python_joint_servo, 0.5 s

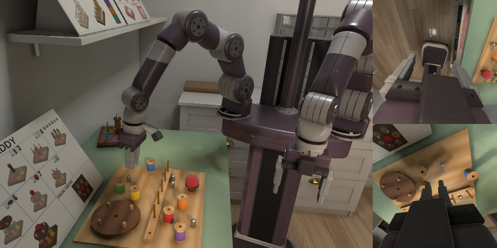R joints 37 24 30 92 -8 31 56, 376 -446 891, 0 -9 -100, -100 -7 0, 20. L joints -21 16 23 100 0 41 21, 410 55 955, 0 0 -100, 0 -100 0, 94. Torso joints 683. Base. Camera 1037 -24 1377, -86 -31 -41, -36 93 4
right.servo_j([0.644, 0.414, 0.519, 1.612, -0.142, 0.542, 0.978])
right.gripper.move(0.020)
left.servo_j([-0.364, 0.281, 0.395, 1.753, -0.002, 0.713, 0.365])
left.gripper.move(0.094)
torso.move(0.683)
base.move(0.000, 0.000, 0.000)

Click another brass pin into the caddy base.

right.servo_j([0.336, 0.500, 0.490, 1.506, -0.128, 0.611, 1.249])
left.servo_j([-0.364, 0.280, 0.395, 1.753, -0.001, 0.713, 0.365])
